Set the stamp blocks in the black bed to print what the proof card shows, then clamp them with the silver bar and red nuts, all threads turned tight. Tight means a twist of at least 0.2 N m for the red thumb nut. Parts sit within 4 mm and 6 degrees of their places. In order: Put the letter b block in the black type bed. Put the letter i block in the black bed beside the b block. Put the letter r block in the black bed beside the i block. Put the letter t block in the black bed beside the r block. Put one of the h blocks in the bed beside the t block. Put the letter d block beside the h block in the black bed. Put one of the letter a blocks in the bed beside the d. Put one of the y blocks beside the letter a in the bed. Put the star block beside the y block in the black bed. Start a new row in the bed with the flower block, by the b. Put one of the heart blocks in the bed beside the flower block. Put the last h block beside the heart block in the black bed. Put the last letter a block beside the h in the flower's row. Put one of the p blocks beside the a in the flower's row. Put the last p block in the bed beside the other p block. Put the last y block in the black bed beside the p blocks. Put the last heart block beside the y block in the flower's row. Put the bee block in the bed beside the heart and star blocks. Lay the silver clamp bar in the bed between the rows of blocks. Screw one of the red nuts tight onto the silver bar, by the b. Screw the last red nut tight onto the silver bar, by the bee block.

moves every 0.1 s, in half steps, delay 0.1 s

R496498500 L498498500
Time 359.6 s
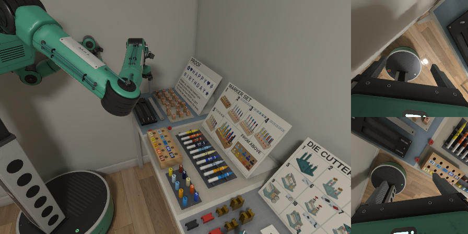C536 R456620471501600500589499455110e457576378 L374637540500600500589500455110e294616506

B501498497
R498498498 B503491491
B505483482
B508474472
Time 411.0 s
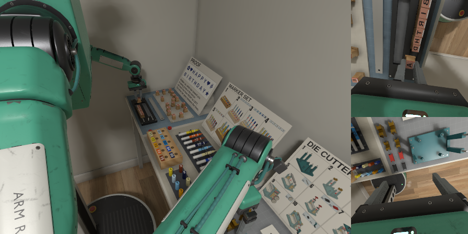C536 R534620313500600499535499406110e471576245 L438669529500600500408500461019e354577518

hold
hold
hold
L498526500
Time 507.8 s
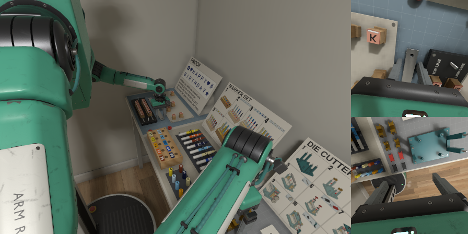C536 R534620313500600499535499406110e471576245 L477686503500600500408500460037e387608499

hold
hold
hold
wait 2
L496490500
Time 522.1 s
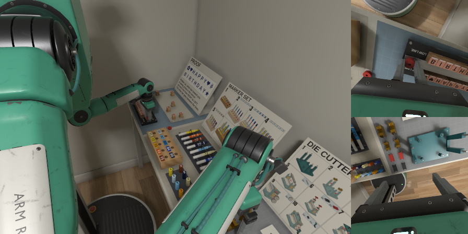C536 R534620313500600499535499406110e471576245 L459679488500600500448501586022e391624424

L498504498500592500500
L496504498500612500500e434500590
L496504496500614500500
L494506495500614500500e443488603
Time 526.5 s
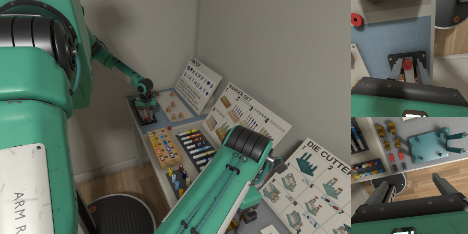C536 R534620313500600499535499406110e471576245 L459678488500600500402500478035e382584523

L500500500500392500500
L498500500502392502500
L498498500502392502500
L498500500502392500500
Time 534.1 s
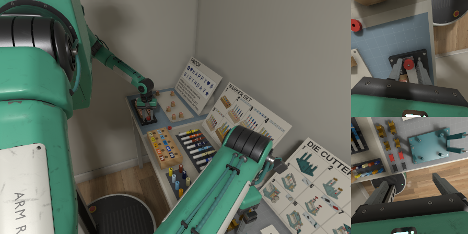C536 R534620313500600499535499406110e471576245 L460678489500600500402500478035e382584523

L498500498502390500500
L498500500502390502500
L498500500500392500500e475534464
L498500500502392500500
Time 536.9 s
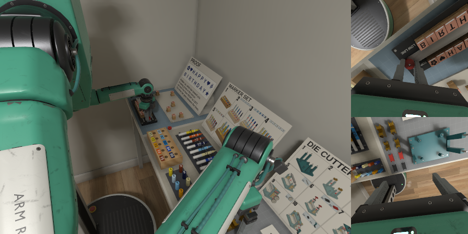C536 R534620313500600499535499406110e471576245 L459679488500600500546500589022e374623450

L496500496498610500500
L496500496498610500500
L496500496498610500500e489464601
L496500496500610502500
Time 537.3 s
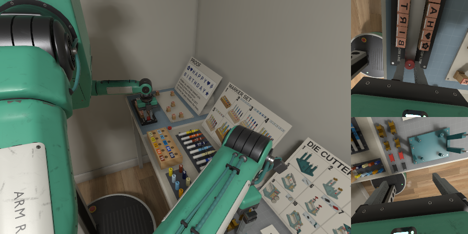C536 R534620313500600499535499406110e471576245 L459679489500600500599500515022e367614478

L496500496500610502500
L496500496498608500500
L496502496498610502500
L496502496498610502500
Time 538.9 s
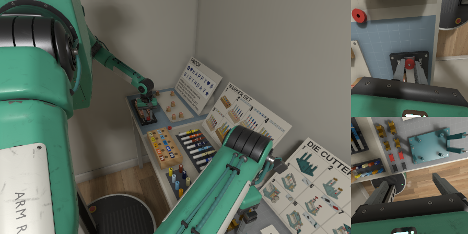C536 R534620313500600499535499406110e471576245 L461679489501600501400501495022e383584523

L496500496498610502500
L494500497498610502500
L494500497496610502500
L494500497496610502500
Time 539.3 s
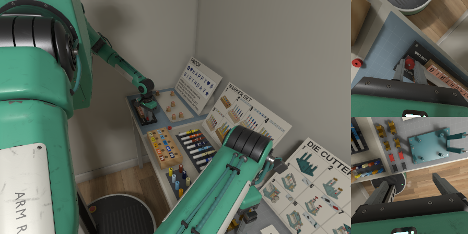C536 R534620313500600499535499406110e471576245 L461679489500600500437500578022e389578528

L494500497498610500500
L492500497498608500500
L492500499498602500500
L492500499498564502500
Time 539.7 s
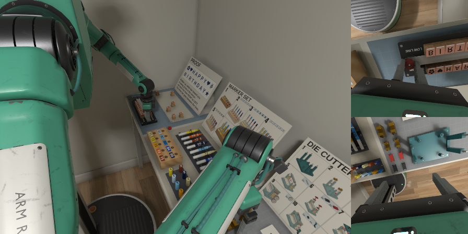C536 R534620313500600499535499406110e471576245 L461679489500600501504499600022e392575530

L492500499498522502500
hold
hold
L494500499500500502513
L496502500500492502500
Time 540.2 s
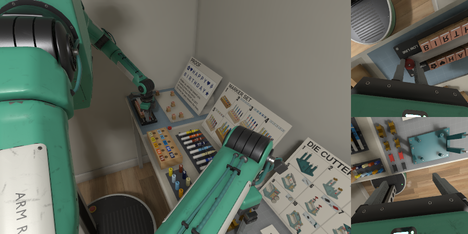C536 R534620313500600499535499406110e471576245 L461679489501600500523500597022e394574531

L496502500500454502500
L502498500500412500500
L502498500500394500500
L502498500502392500500
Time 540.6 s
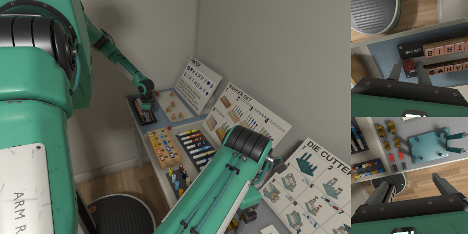C536 R534620313500600499535499406110e471576245 L461679489500600499478500598035e391576529

L500498500502392500500
L498498498502390500500
L498500498502390500500
L498500500502392500500
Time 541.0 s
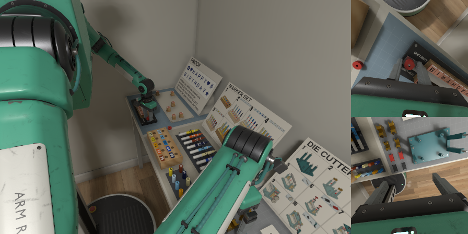C536 R534620313500600499535499406110e471576245 L461679489500600500418500558035e388580527

L498500500502392500500
L498500500502392500500
L498498500502392500500
L498498500500392500500
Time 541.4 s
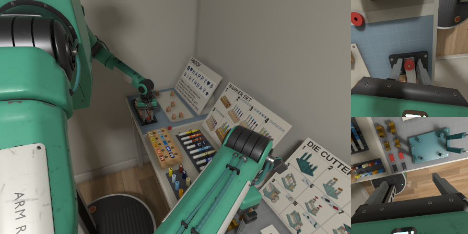C536 R534620313500600499535499406110e471576245 L460679489500600500402500478035e383584523

L498500498500392500500
L498500498502390500500
L498498500502390502500e475536460
L498498500500392500500
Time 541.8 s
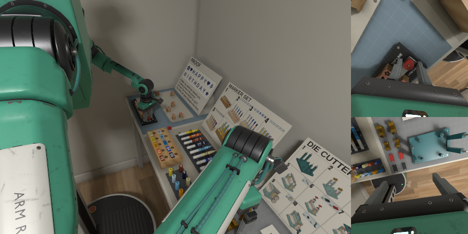C536 R534620313500600499535499406110e471576245 L460679488500600500451500413035e378590517

L498500500502392500500
L498500498502392500500
L498500498502392500500
L500500500500392500500
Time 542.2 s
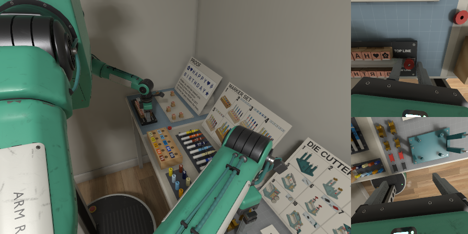C536 R534620313500600499535499406110e471576245 L460679488500600500532500405035e372598507

L500498500500390500500
L498498500502390500500
L498500498502392500500
L500500498502392500500
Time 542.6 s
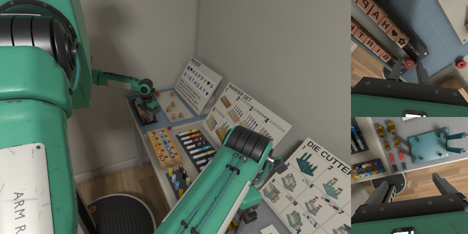C536 R534620313500600499535499406110e471576245 L459679488500600500596500471035e367610487

L500498500502392500500
L498498500500392500500
L500498502500392500500e515534405
L500498502502392500500
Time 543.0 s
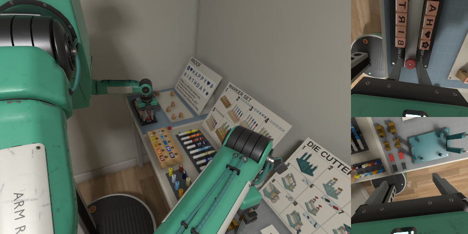C536 R534620313500600499535499406110e471576245 L459679488500600499591501542035e368617471

L500498500502392500500e531526402
L500500500502398500500
L500500502502438500500
L498500500502480500465
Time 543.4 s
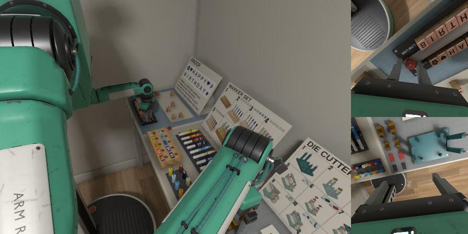C536 R534620313500600499535499406110e471576245 L459680488500600499532501595035e374623450

L498498502
hold
hold
L498498498498508500500
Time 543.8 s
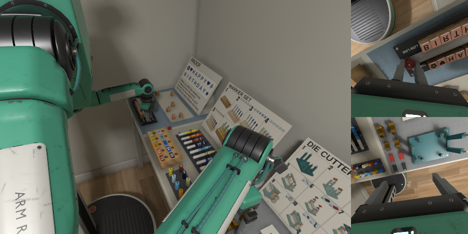C536 R534620313500600499535499406110e471576245 L459680488500600500523500597022e375623447

L498498498498548500500e482492549
L498500496500590500500
L498500496500608500500e469476604
L496500496498610500500
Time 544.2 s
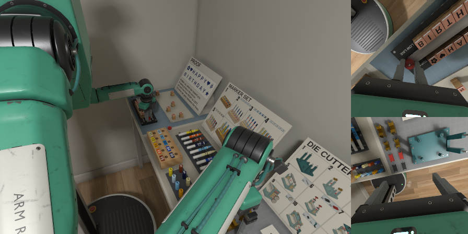C536 R534620313500600499535499406110e471576245 L459680488500600501563500578022e369620463

L496500496498610500500
L496500498498610502500
L496500498498610502500e499460598
L498500498498610500500
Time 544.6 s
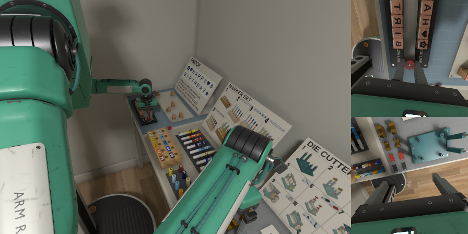C536 R534620313500600499535499406110e471576245 L459679488500600500600500505022e367612484

L498502498500608500500
L498502498500608500500
L498502498498608500500
L498502498498610502500
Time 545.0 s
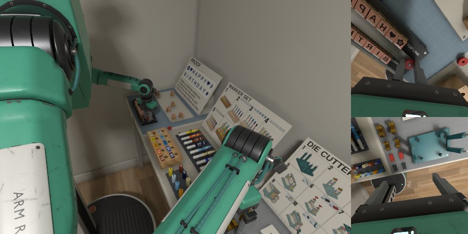C536 R534620313500600499535499406110e471576245 L459679489500600501578500437022e369605497

L498502498498608502500
L498502498498608500500
L498502498498608500500
L500502498498608500500
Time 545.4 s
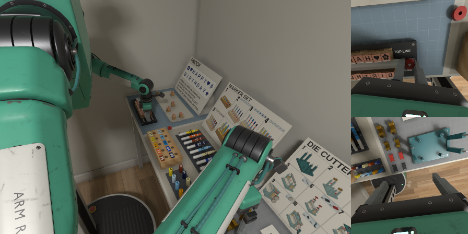C536 R534620313500600499535499406110e471576245 L460679489500600501505501400022e374596511

L500502496498610500500
L500502496498610500500
L500502496498608500500
L500502496496608500500
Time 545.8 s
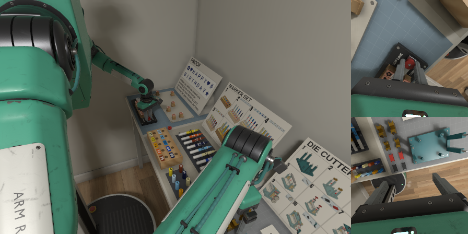C536 R534620313500600499535499406110e471576245 L460679489500600501422501438022e381587520

L498502496496610500500
L498502496498610500500
L498502496498610500500
L498502496498608500500
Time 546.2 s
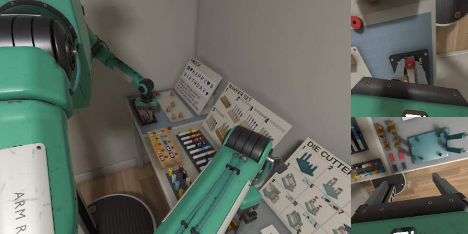C536 R534620313500600499535499406110e471576245 L461679489500600501400500506022e385583524

L498502498498608500500
L498502498496610500500
L496502498496610500500
L496502498498608500500
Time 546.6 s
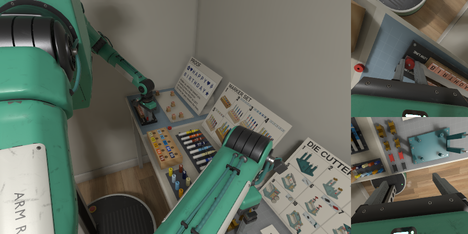C536 R534620313500600499535499406110e471576245 L461679489500600500446500584022e391577529

L496502498498608500500
L496502500498604500500
L496502500498566500500
hold
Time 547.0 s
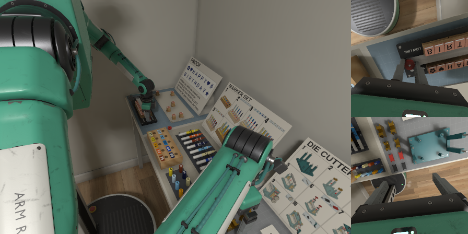C536 R534620313500600499535499406110e471576245 L461679489500600500518500598024e394574531

hold
hold
L498502500500502500511
L498502500500494500500
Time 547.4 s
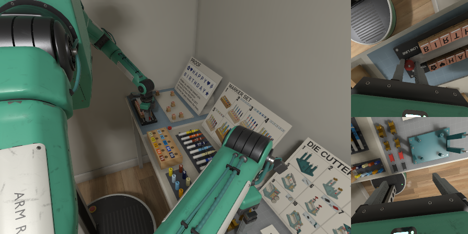C536 R534620313500600499535499406110e471576245 L461679489500600500523500597024e394574531

L498502500500456500500
L502500500500418500500
L500500500502402500500
L498500500502406500500
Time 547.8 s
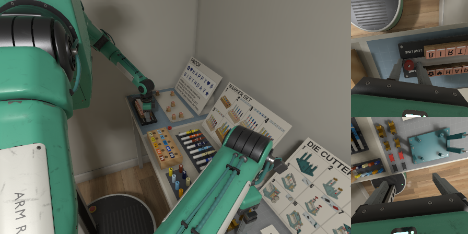C536 R534620313500600499535499406110e471576245 L461679489500600499481500598035e392575530

L498500500500440500500
L500500500500480500465
hold
hold
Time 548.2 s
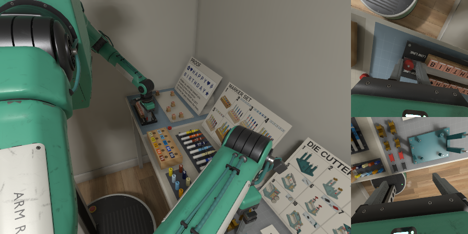C536 R534620313500600499535499406110e471576245 L461679489500600500447500585024e390577528

hold
L498500502500506500500
L498500502500530500500
L496500502500550500500
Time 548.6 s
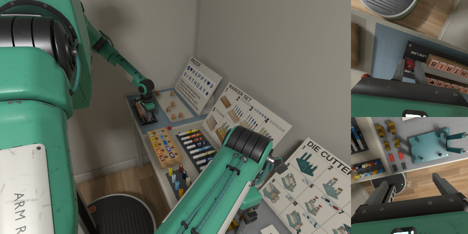C536 R534620313500600499535499406110e471576245 L461679489500600499451500587024e390577528

L496500502500538500500
hold
hold
L498500502500502500511
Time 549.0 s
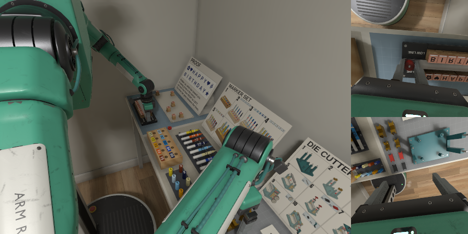C536 R534620313500600499535499406110e471576245 L461679489500600500471500596023e391576529

hold
hold
hold
L500496500
L500478500
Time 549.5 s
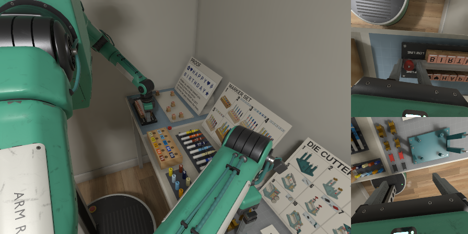C536 R534620313500600499535499406110e471576245 L460679489500600500471500596034e391576529

L500462500500496500500
L502470498500484500500
L507488493500466500500
L517494487502436500500
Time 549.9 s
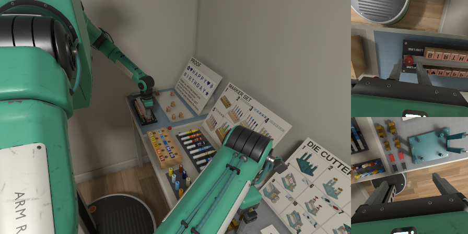C536 R534620313500600499535499406110e471576245 L461674489500600500466500594034e391574531

L525494486502412500500
L528492484502402500500
L528494484502400500500
L528494484502400500500
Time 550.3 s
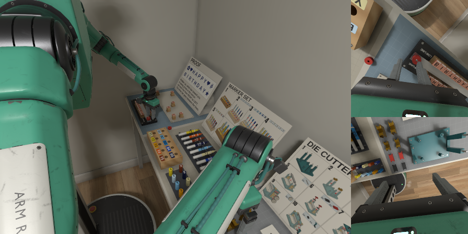C536 R534620313500600499535499406110e471576245 L466673486500600500418500558034e391579527

L528496484502400500500
L526496484502400500500
L527496486502400500500
L528498484502400500500
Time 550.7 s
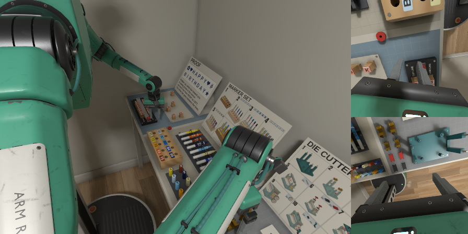C536 R534620313500600499535499406110e471576245 L473672482500600500403500475034e393590519

L528500484502400498500
L528500484502400498500
L528500484500400500500
L528500484500400500500
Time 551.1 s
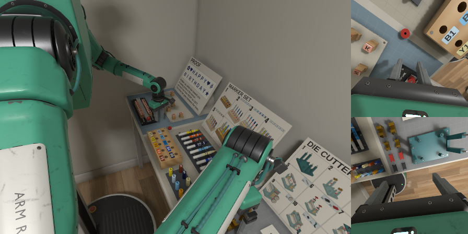C536 R534620313500600499535499406110e471576245 L479672479500600500440500420034e393598512

L527502486502400500500
L529502487502400500500
L528504484502400500500
L528504484502400498500
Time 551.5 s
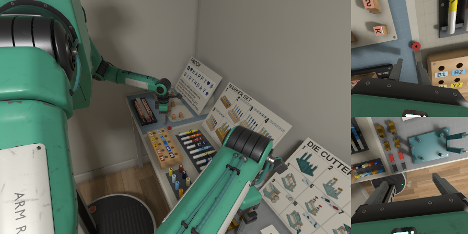C536 R534620313500600499535499406110e471576245 L485673476500600500514500401034e395608500

L525504486502404498500
L519502490500426500500
L513502493500452500500
L506500499500478498500
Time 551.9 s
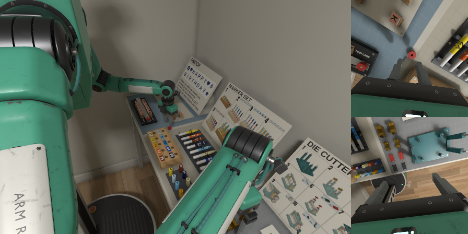C536 R534620313500600499535499406110e471576245 L490674473499600500574500432034e398616485

L500500500500494498500
hold
hold
L502516504
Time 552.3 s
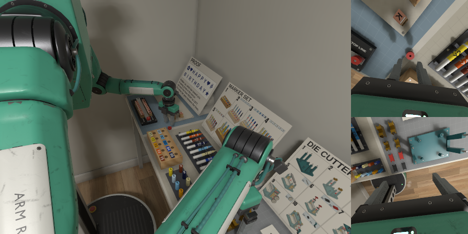C536 R534620313500600499535499406110e471576245 L491674472500600500580500441034e398617483

L505536507
L504546504
L500544502
L498530500
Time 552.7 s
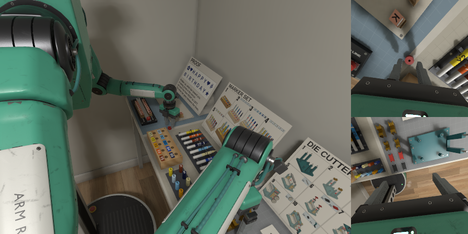C536 R534620313500600499535499406110e471576245 L492681473500600500580500440034e400618482

L498514500
L498504500
L498500500500500500465
hold
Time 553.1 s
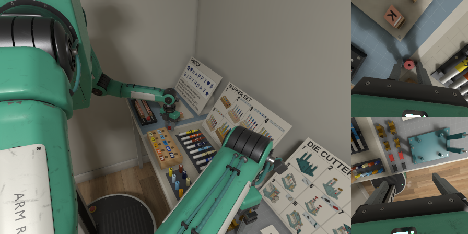C536 R534620313500600499535499406110e471576245 L492685473500600500580500440034e400618481

L498500502
hold
L496496502
L496484502
L498468502
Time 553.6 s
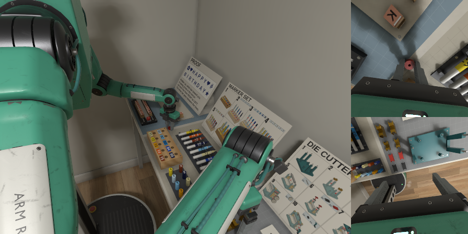C536 R534620313500600499535499406110e471576245 L492685473500600500580500440024e400618481

L498450500
L496444504500498500500
L486460517500482500500
L471484536500462500500
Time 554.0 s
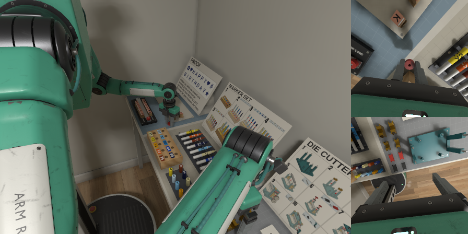C536 R534620313500600499535499406110e471576245 L492675474500600500582500442024e398618482

L448494564500432500500
L430492590500406500500
L421494599500394500500
L421496601502392502500
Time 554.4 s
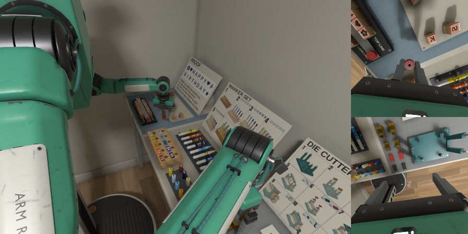C536 R534620313500600499535499406110e471576245 L482673486500600499599500486024e388618480

L423496602502392502500
L425496602502394500500
L423500602502392500500e485508465
L421502601502392500500e499508470
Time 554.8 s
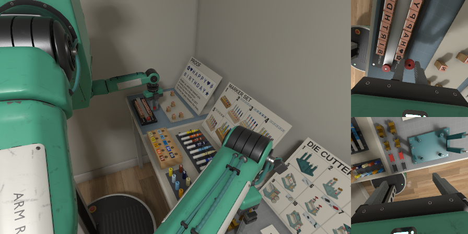C536 R534620313500600499535499406110e471576245 L464672508500600499577500564024e379620470

L422502604502394500500e512508475
L423502602500394500500e526508482
L423504602502392502500e537508491
L425506598502396502500e540506502
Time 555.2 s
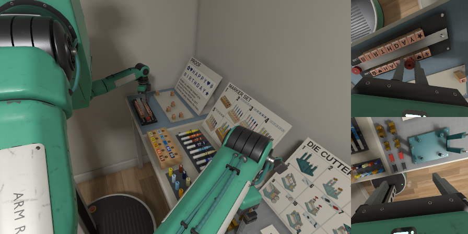C536 R534620313500600499535499406110e471576245 L444673533501600499495501600024e383622465

L441504575502420500500e533502509
L462504547502450500500
L482502522502476500500
L495500508500492500500
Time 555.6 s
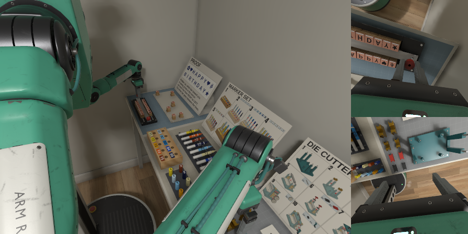C536 R534620313500600499535499406110e471576245 L433674547500600500446500584024e388623466

hold
hold
hold
hold
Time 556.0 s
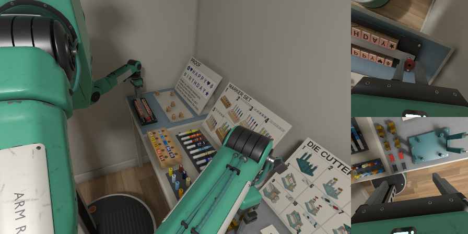C536 R534620313500600499535499406110e471576245 L433674548500600500444500583024e388623466

L500504498
L500510498
L500510500
L498508500
L498510500
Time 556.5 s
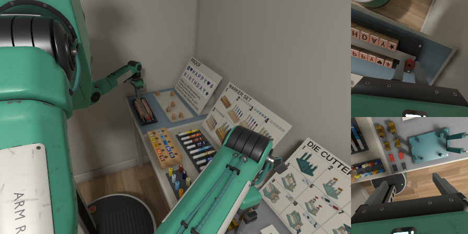C536 R534620313500600499535499406110e471576245 L433676547500600500444500583024e389623466

L498510500
L498506500
hold
hold
